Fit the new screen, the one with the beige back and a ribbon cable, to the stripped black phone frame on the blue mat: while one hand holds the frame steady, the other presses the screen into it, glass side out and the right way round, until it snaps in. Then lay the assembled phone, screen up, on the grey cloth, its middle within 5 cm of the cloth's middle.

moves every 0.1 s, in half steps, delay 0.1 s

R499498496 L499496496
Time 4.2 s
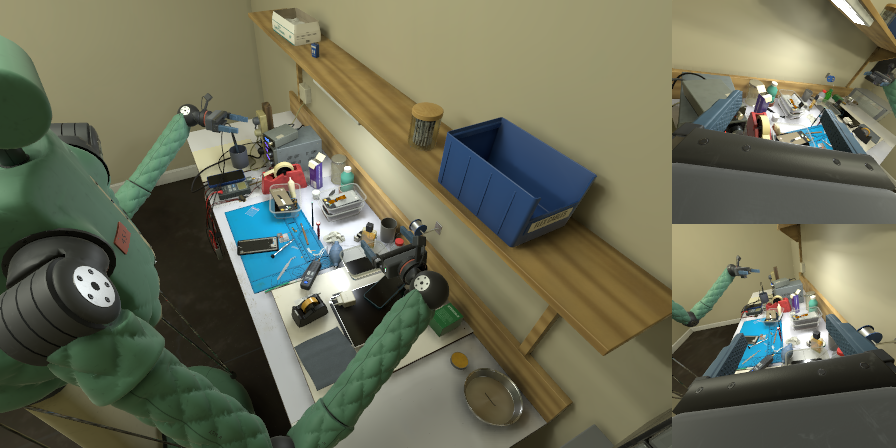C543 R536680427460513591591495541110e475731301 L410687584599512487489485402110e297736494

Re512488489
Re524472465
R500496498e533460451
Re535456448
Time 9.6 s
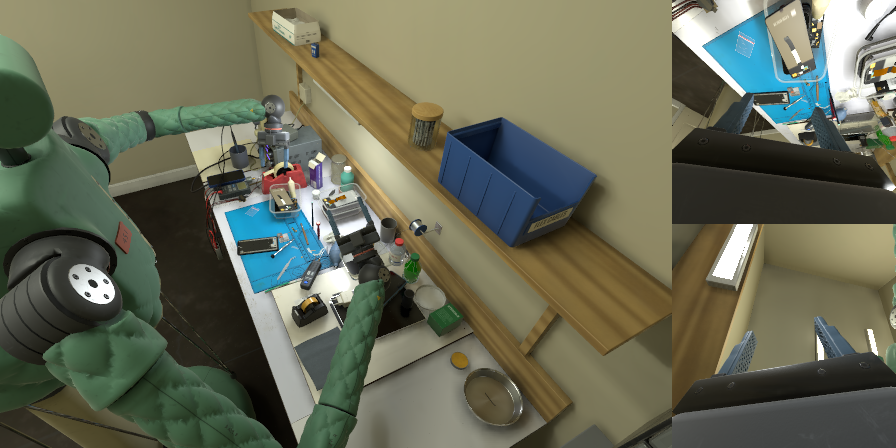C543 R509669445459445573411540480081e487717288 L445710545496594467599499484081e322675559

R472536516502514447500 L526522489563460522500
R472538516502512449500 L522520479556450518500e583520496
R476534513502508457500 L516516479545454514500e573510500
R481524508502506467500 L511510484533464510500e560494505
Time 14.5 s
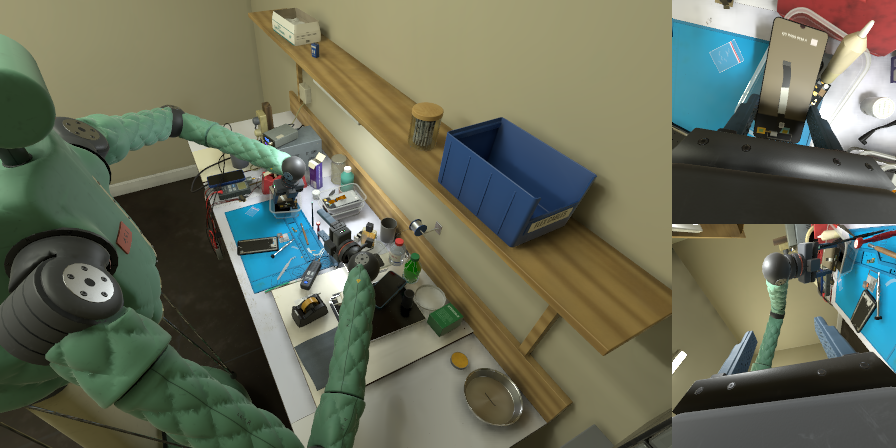C543 R492698458442500581500600501081e495710291 L451744539473592528589512544067e348671563

R485498517 L500400478493514475500e462452515
R485498515 L501412473492518471500
R485496517498500500500 L501426473492520469500
R485498517 L501440471492520467500
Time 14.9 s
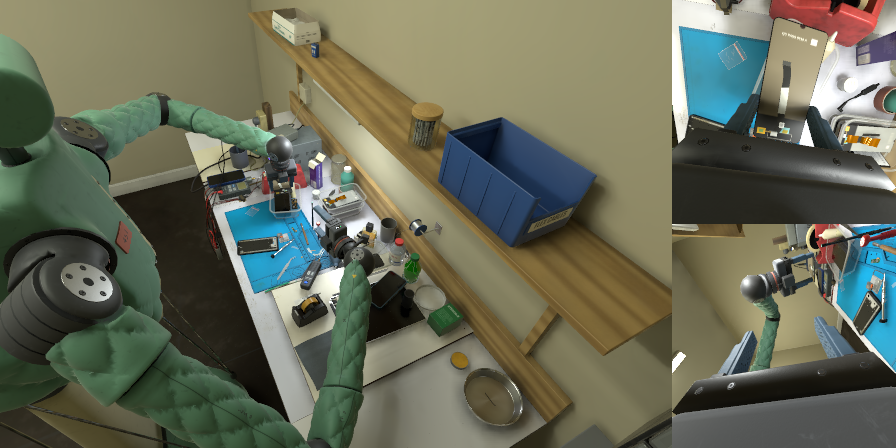C543 R489698462442500581500600500081e495711294 L451725534494596526594497533067e338661566

R487496519 L501448471490520467500
R487498517 L501454471490520467500
R485498517 L503458471492520467500
R485498515 L502462469492520467500
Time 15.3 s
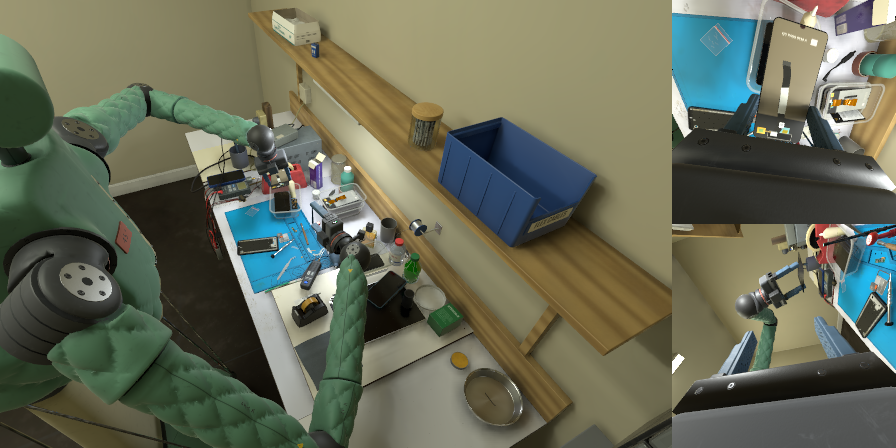C543 R486698467442500581500600500081e496711298 L451714529520596518595476520067e325653567

R485498515 L502464469492520467500
R485498517 L500466469492520467500
R485498517 L500470469492520467500
R485498517 L503472471489520465500
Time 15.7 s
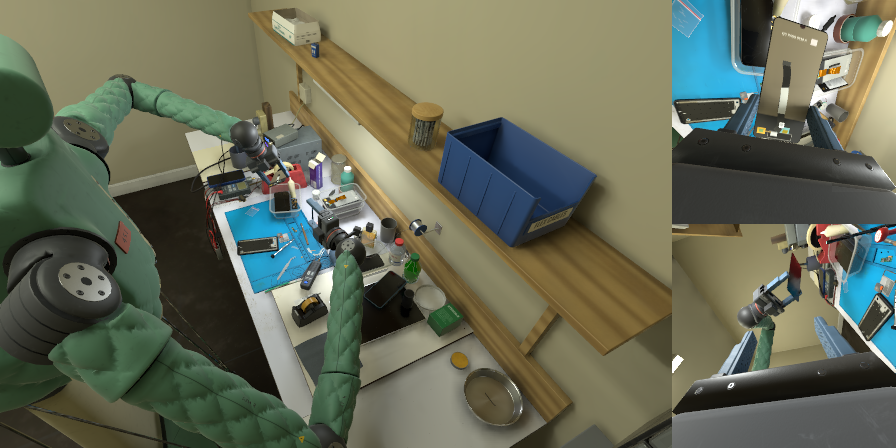C543 R483698471442500581500600500081e497712301 L452707523544589508589455509067e313645566

R487498517 L502474469490520467500
R487496517 L500474469492520467500
R487496517 L500476467492520467500
R485498517 L500478467492520467500
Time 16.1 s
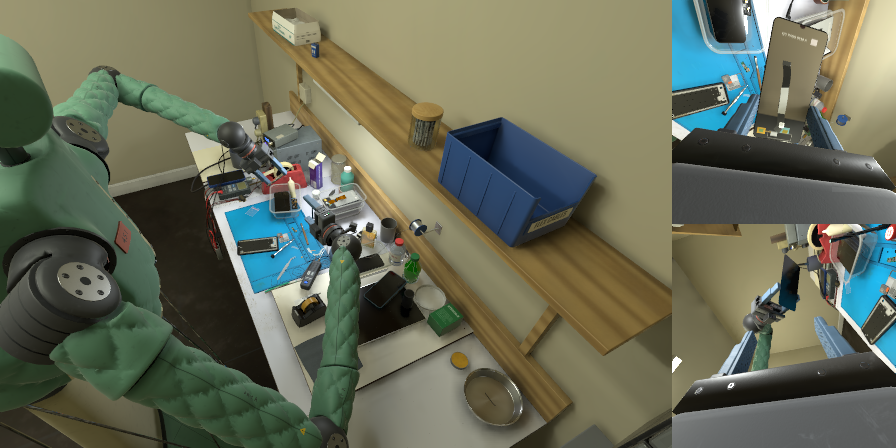C543 R480698475442500581500600500081e497712305 L452702517564576494576436500067e302637564

R485498515 L500478469492520467500
R485498517 L500480467491520465500
R485496517 L500482467492520467500
R485498517 L499484465490520467500
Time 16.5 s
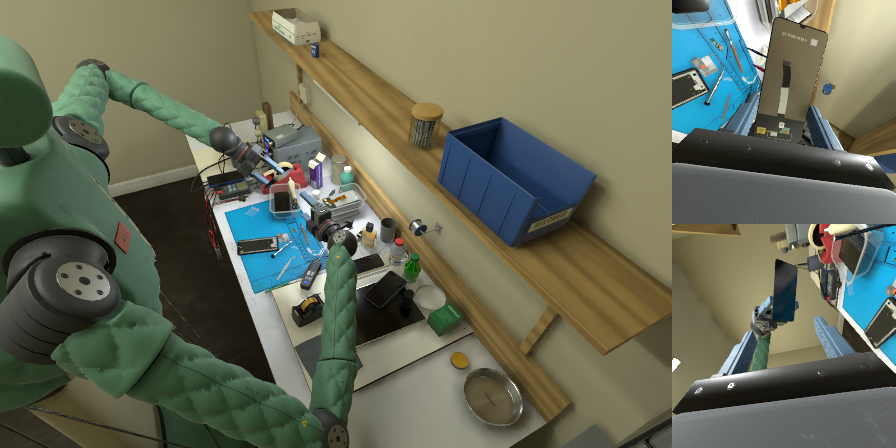C543 R477698479442500581500600500081e497713309 L452698510579558479558419495067e295631562

R485498515 L499484465490520467500
R485498515 L499486462492520467500
R485496517 L498488460492520467500
R485496517 L498490458492518467500
